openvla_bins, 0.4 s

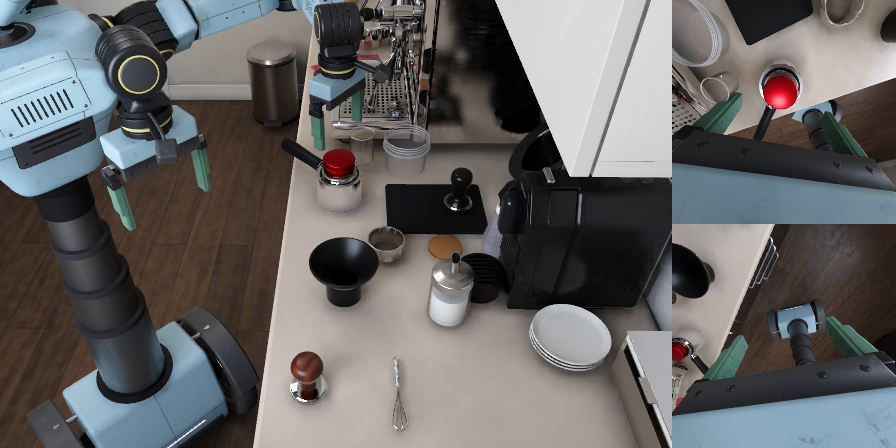R -236 -33 843, 2 75 67, -73 46 -50, 110. L 5 -182 1156, 2 75 66, -60 54 -60, 110. Camera 1721, -2 -75 -67

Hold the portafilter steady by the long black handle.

128 128 128 128 128 128 255 128 142 144 129 124 124 255
